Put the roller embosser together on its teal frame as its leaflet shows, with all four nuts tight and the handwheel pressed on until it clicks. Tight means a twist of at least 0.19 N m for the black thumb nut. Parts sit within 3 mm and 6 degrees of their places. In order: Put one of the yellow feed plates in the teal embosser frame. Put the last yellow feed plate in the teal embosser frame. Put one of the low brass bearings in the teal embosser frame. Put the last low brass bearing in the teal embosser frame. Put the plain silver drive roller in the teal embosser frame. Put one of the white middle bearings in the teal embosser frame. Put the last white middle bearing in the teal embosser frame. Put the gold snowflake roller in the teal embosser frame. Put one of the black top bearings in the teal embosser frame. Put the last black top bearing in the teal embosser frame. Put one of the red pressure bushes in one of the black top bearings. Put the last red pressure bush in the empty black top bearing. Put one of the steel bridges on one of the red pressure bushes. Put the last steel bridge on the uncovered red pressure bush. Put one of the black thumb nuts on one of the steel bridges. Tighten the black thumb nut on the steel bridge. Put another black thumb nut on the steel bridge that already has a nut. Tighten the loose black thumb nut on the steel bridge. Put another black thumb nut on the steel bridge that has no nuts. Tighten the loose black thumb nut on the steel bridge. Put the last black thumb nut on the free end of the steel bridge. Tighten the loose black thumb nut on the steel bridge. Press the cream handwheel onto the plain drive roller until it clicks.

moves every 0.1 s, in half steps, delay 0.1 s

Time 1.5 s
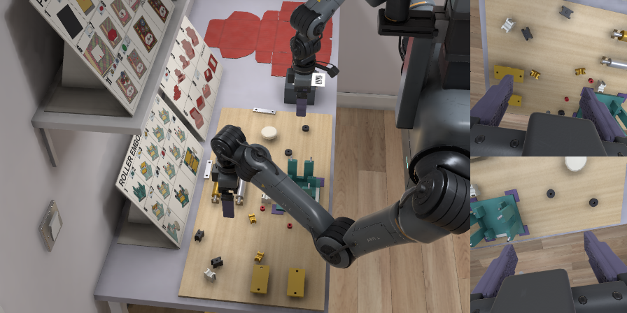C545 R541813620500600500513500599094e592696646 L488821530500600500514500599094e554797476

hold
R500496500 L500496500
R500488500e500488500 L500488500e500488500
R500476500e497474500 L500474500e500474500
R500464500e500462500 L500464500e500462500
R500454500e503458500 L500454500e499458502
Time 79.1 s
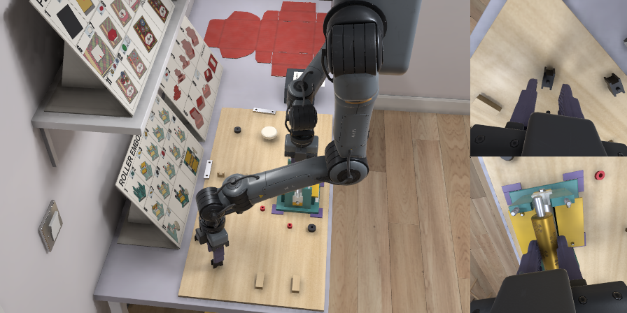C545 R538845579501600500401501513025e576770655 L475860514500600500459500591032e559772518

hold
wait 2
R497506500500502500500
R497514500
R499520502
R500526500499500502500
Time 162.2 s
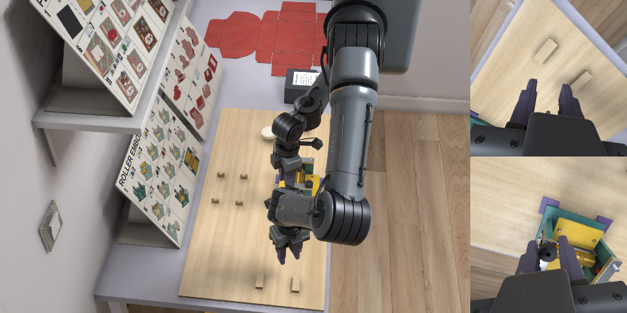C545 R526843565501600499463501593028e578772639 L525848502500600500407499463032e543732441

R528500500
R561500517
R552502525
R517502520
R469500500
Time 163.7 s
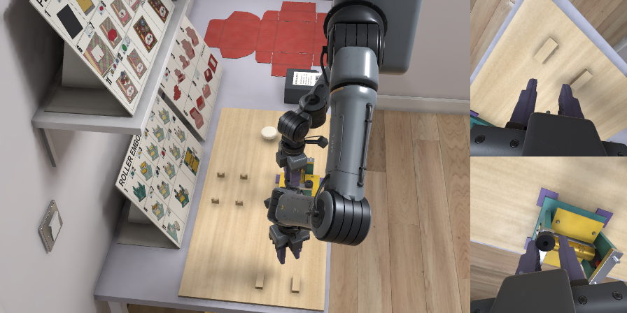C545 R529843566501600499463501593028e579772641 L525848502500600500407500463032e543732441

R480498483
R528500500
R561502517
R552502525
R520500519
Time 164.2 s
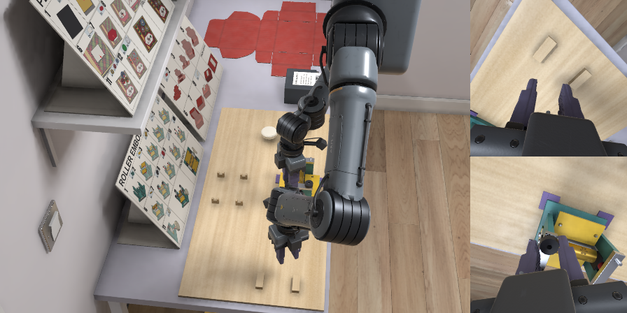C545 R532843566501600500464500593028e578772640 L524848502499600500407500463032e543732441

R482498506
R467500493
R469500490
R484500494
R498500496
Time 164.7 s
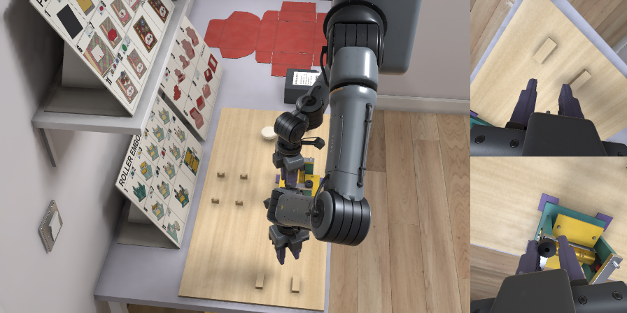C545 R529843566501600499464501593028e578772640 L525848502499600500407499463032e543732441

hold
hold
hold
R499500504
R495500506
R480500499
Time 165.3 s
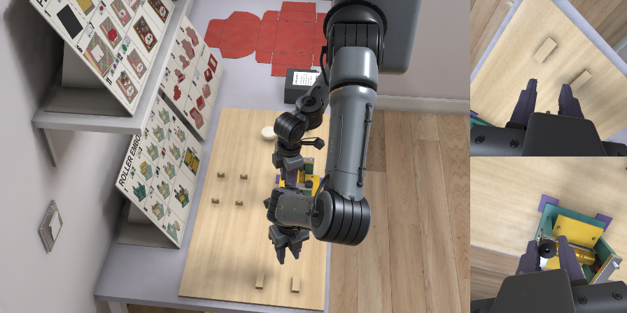C545 R528843566501600499464501593028e578772640 L525848502500600500407500463032e543732441

R468500491
R473500488
R496500489
R537500502
R561500520
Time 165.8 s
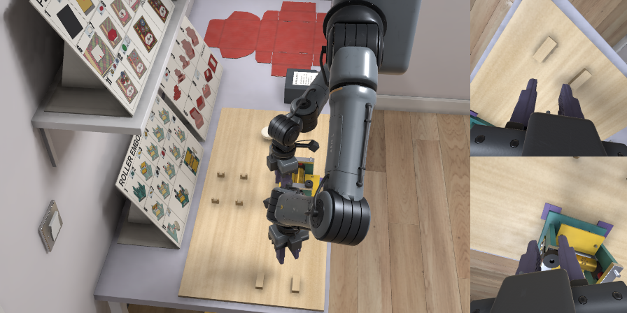C545 R525843564501600499464501593028e576772636 L524848502499600500407499463032e543732441

R549500525
R509500518
R460500495
R437500479
R450500479
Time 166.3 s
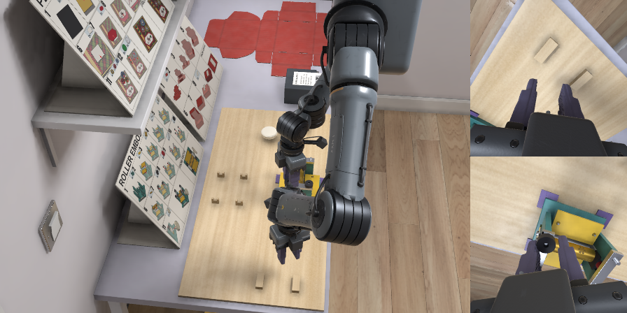C545 R529843566501600499463501593028e579772641 L525848502500600500407500463032e543732441

R489498485
R537500502
R561500520
R548500524
R510500516
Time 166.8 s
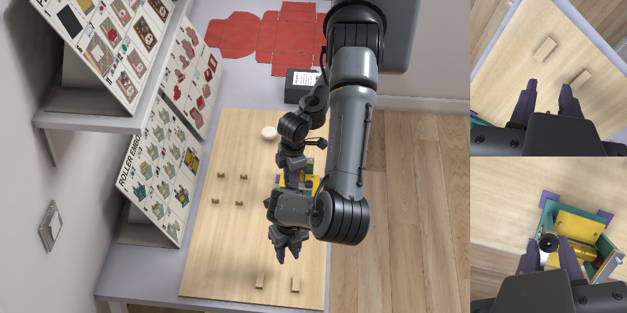C545 R532843567500600500464500593028e578772641 L525848502500600500407500463032e543732441

R461500496
R437500479
R448500478
R489498485
R537500505
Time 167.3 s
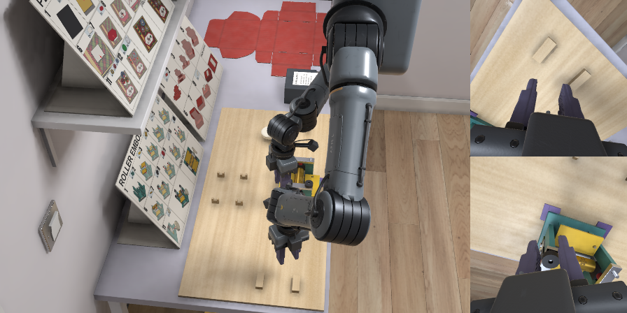C545 R524843564501600499464501593028e576772636 L524848502499600500407499463032e543732441

R563502521
R548502524
R507500516
R460498495
R437500479
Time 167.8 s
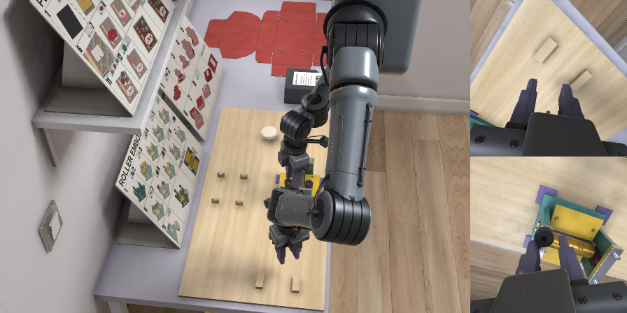C545 R532843568501600499463501593028e579771643 L525848502500600500407500463032e543732441

R448500478
R489498485
R537500505
R563500521
R548500524
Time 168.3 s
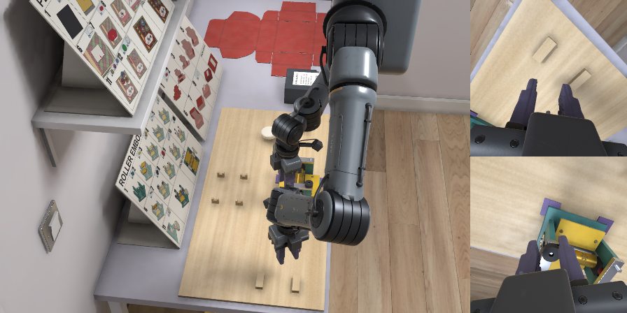C545 R529843565500600500464500593028e577772638 L524848502499600500407499463032e543732441

R507500516
R460500495
R437500479
R448500478
R486500486
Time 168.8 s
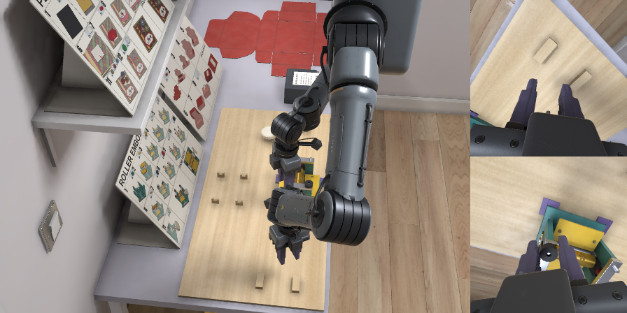C545 R525843565501600499464501593028e577772638 L525848502499600500407499463032e543732441

R536500504
R563500521
R549500525
R511500517
R475500502
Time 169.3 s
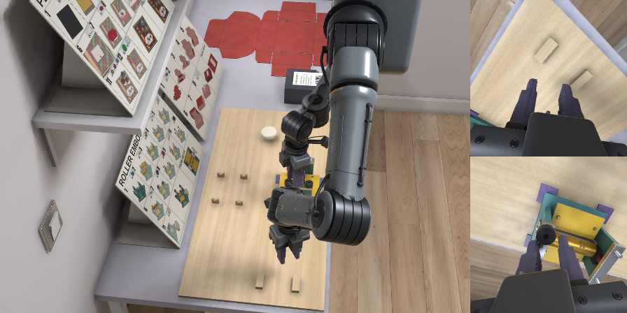C545 R533843568500600500464501593028e579772643 L525848502500600500407500463032e543732441

R466500490
R466500487
R482500493
R497500497
hold
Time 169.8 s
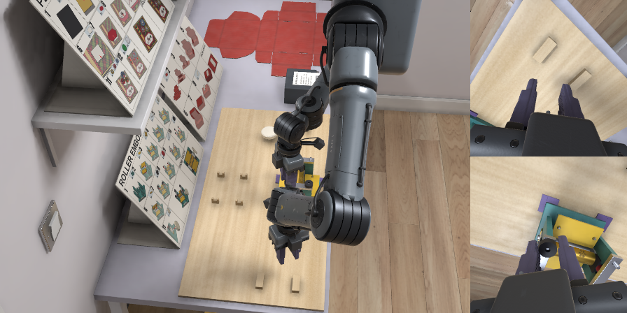C545 R528843566501600500464501593028e578772640 L525848502500600500407500463032e543732441

hold
hold
R501500498500500500472
hold
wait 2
R499500502500508500500
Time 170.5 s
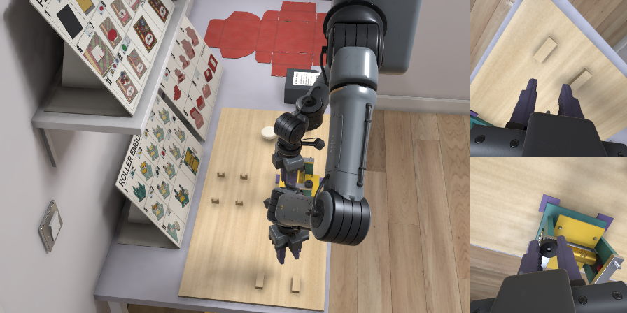C545 R529843566501600499464501593024e578772639 L525848502500600500407500463032e543732441

R499500502500546500500
R499500502500586500500
R499500502500604500500
R500500500501610498500
R500500500501610498500
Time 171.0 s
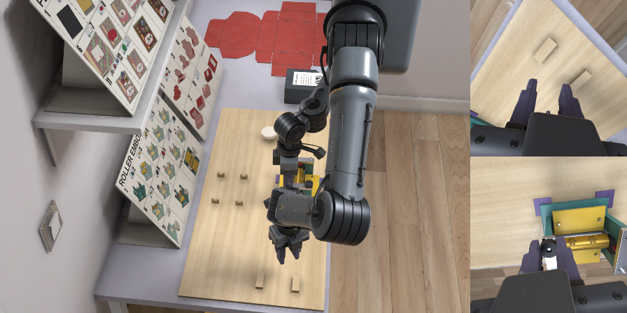C545 R528843566500600499517501599022e579772637 L525848502500600500407500463032e543732441

R500500500500610500500
R500500500500612500500
R501500498500604500500
R501500498500566500500
hold
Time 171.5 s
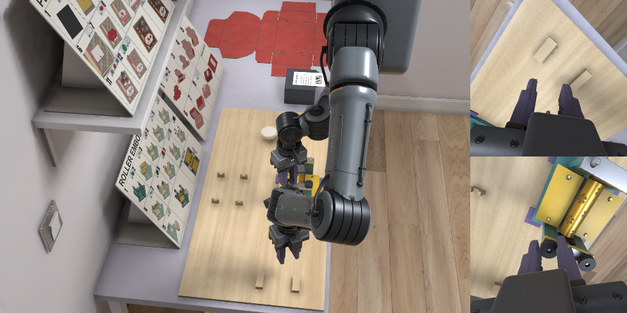C545 R528843566501600499593500538024e582771628 L525848502500600500407500463032e543732441

hold
R498500499500526500500
R498500499500546500500
R498500499500536500500
hold
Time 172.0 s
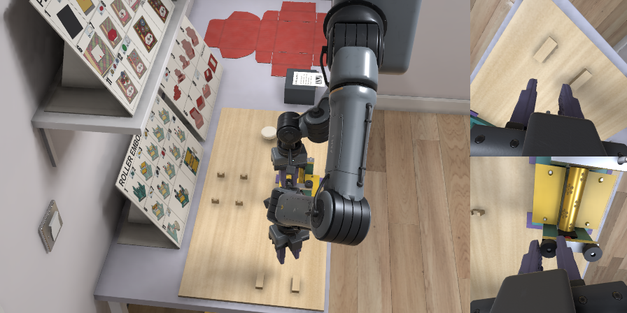C545 R529843566501600499599499513023e583771624 L525848502500600500407500463032e543732441

R499500502500506500500
hold
R497500500500504500515
R497500500500504500509
hold
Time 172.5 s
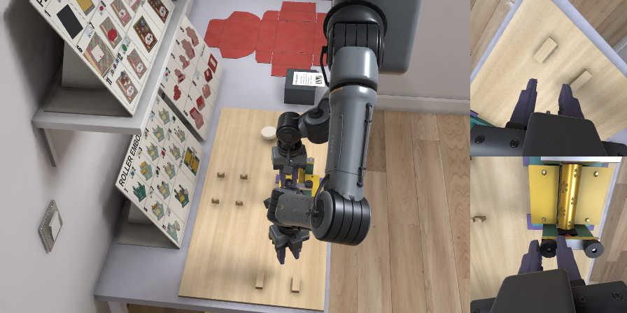C545 R529843566501600499600499507023e584771623 L525848502500600500407500463032e543732441

hold
hold
R503500500
hold
hold
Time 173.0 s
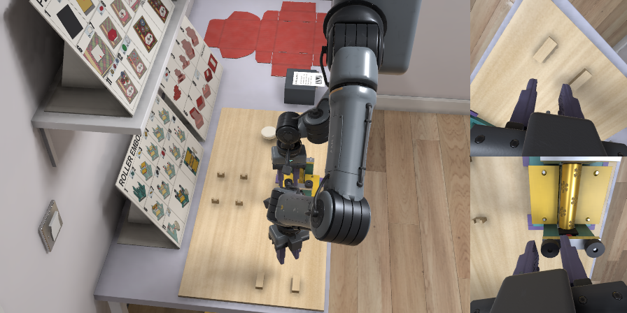C545 R528843566501600499600499506032e584770622 L525848502500600500407500463032e543732441

hold
R499482502500496500508
R499464510500492500500e452510548
R501468540502478501500e459510580
R506482570500460500500e494502591
R509496596500446500500e539492587
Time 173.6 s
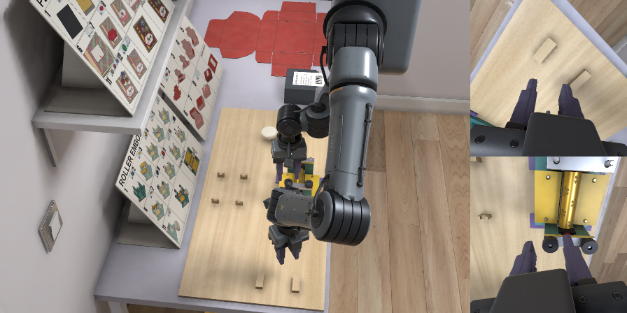C545 R528838569500600499599500514040e577772633 L524848502499600500407499463032e543732441

R508504609500438500500e576482574
R509512614500436500500
R507522613500436500500
R507532610500436500500
R507540607502436501500
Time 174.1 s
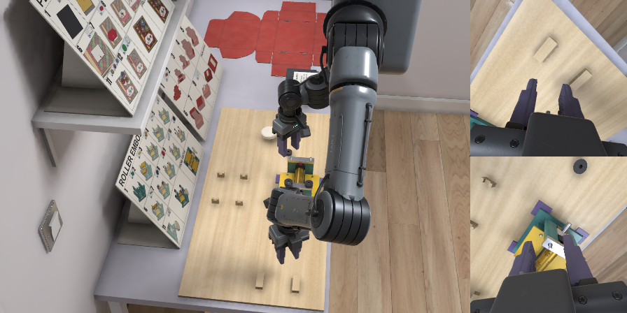C545 R530839598501600499575500566040e598767648 L525848502500600500407500463032e543732441

R506554599502438501500
R505566585500440500500
R505568559499448502500
R505562535499458502500
R502550517502472501500
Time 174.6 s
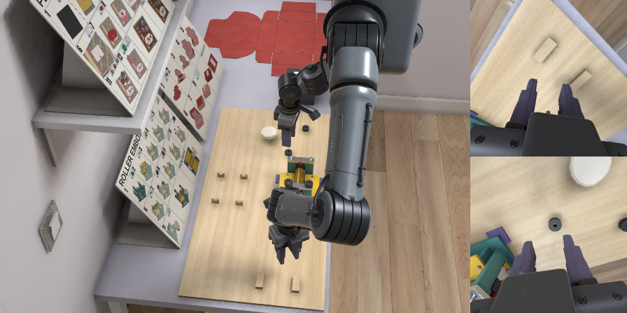C545 R532855623501600499528500596040e613761638 L525848502500600500407499463032e543732441

R498536506502484501500
R500518500
R501504498
hold
hold
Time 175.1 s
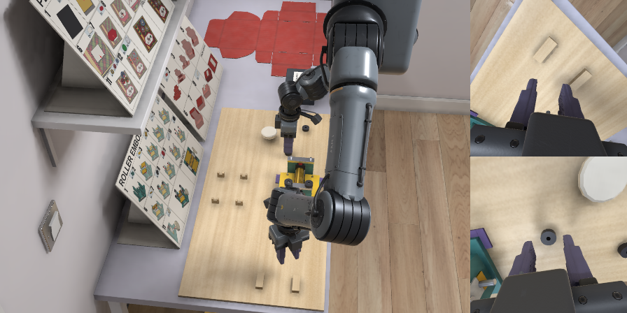C545 R533863625500600500513500599040e610763639 L525848502500600500407500463032e543732441

R500512500
R500526500
R498530499
R500528500
R501522498
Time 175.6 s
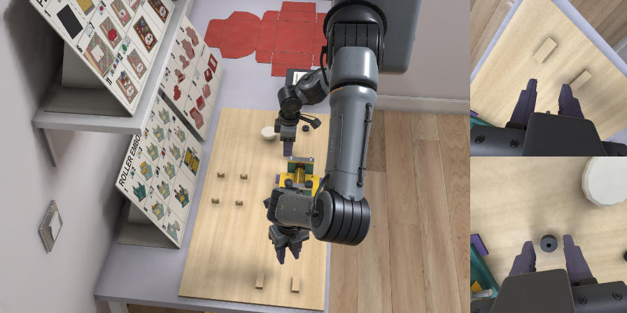C545 R532868625500600500513500599040e608764639 L525848502499600500407499463032e543732441

R500514500
hold
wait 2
R500500500500500500460
hold
hold
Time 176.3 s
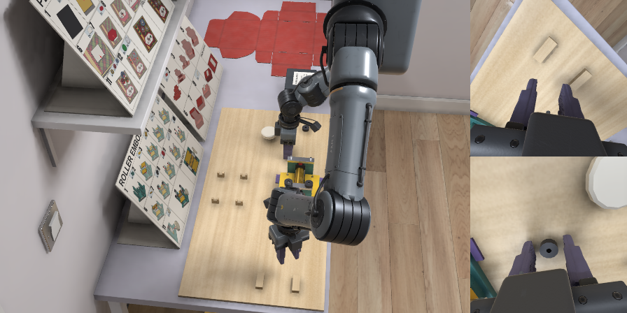C545 R533871625500600500514500599040e606765638 L525848502500600500407500463032e543732441

hold
hold
hold
R501486496500490500500
R501464493500474500500
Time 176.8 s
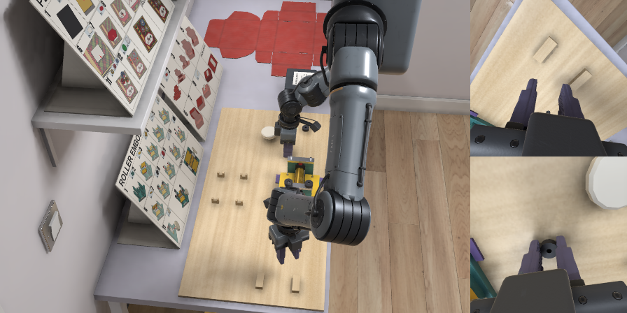C545 R533871625500600500514500599023e606765638 L525848502500600500407500463032e543732441

R501448483500454500500
R500440469500436500500
R499440457500426500500
R499442452498422499500
R500446448498422499500
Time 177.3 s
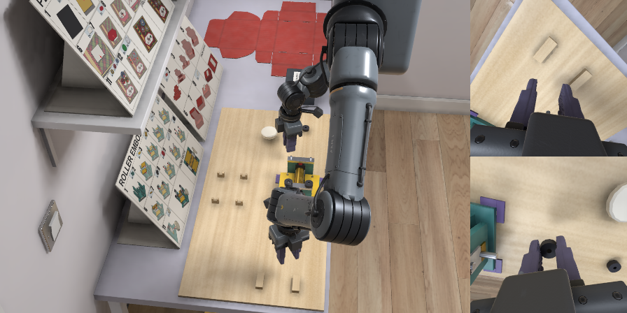C545 R533857618500600500466500594022e607762651 L525848502500600500407500463032e543732441

R501448443500422500500
R501450443500422500500
R499452442498424499500
R500454438498424499500
R500458438500424500500
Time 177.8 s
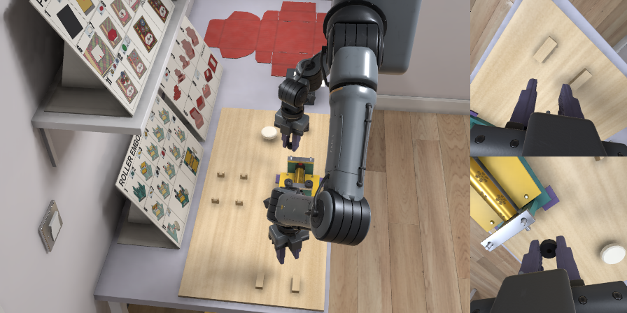C545 R533842603500600500411500546022e598764660 L525848502499600500407499463032e543732441

R500474448500436500500
R500496463498458499500
R501508480498478499500
R501506493500490500500
R500502500500498500500
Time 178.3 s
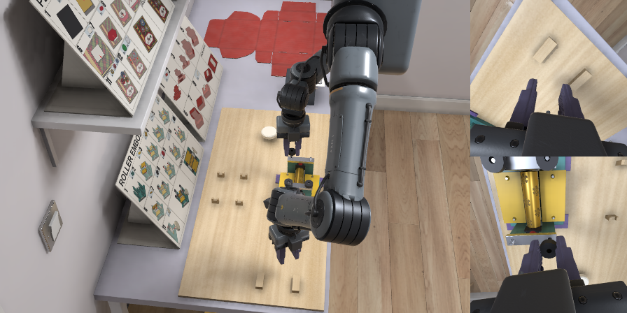C545 R533837591500600500400500497022e591767657 L525848502499600500407499463032e543732441

hold
hold
hold
hold
R499502502
R499504504
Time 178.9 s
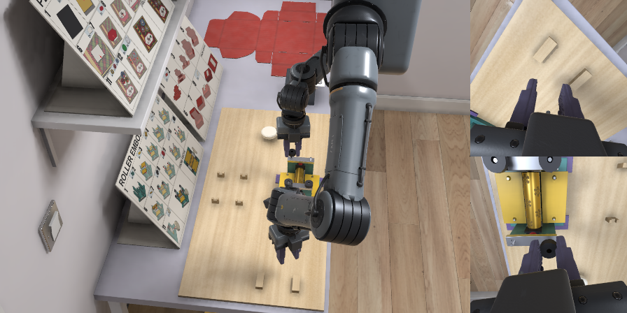C545 R533838591500600500400500496022e591767657 L525848502500600500407500463032e543732441

R498508506
R499510507
R499508507502500501500
R498508506
R499510502
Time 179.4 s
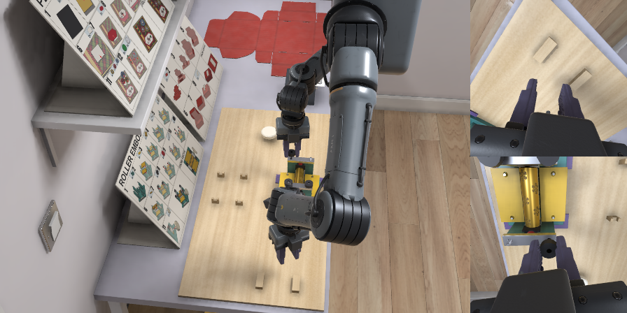C545 R532840592500600500400500496022e590767658 L525848502500600500407500463032e543732441

R501512498
R502512501
R499510502
hold
R500500500
